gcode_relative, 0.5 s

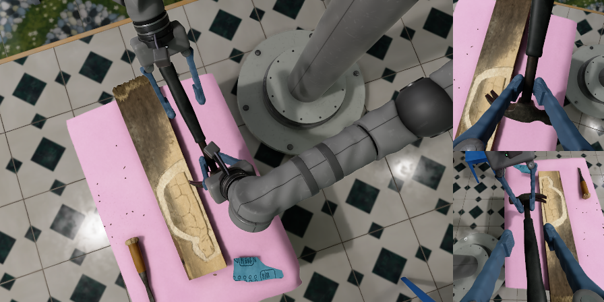R 434 -165 737, 32 58 -75, 91 -40 8, 54. L 489 -53 624, -7 -51 -86, -92 37 -15, 17. Camera 518 20 1453, -9 -7 -99, -64 77 0

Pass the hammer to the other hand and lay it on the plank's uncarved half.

T1 G91 G1 X4.8 Y5.3 Z-27.6
T2 G91 G1 X0.0 Y0.0 Z0.0 A0.0 B0.0 C0.0 S0.2
